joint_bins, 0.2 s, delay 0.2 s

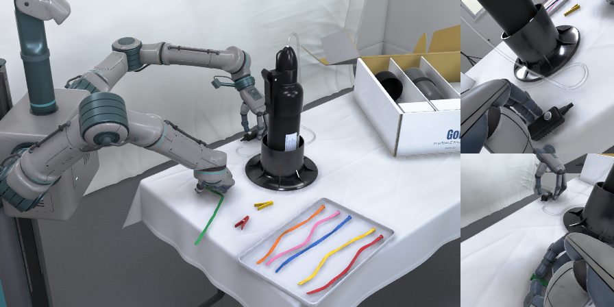R joints 137 8 34 105 37 -35 -46, 424 98 -3, -43 21 -88, 50 86 -4, 0, tips 18 37 104, 20 56 103, 7 32 70, -8 28 65, -16 31 57. L joints 136 85 45 94 -44 -71 -16, 524 394 15, -2 -3 -100, -78 62 0, 43, tips 15 -18 122, 21 -77 123, 4 -76 123, -12 -78 120, -27 -80 107. Torso joints 568. Camera 693 -1348 1007, -12 85 -52, 99 14 1

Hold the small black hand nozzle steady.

128 128 128 128 128 128 128 0 128 128 128 128 128 128 128 128 128 128 128 128 128 128 128 128 128 128 128 128 128 128 122 128 128 128 128 128 128 128 127 128 128 128 128 128 128 128 128
